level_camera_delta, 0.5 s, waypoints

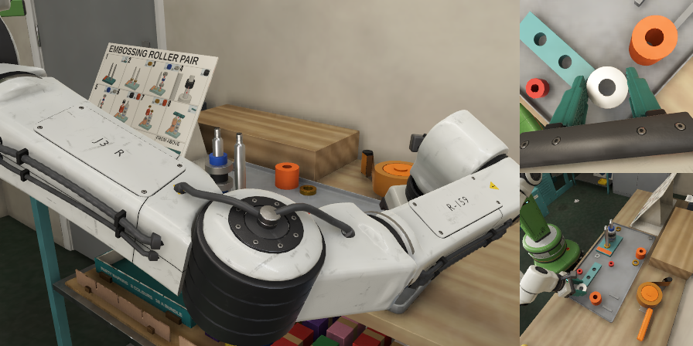R 212 378 676, -11 84 54, 98 0 19, 50. Camera 432, 0 37 93, 100 0 0

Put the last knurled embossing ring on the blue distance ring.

R365378593500480500490
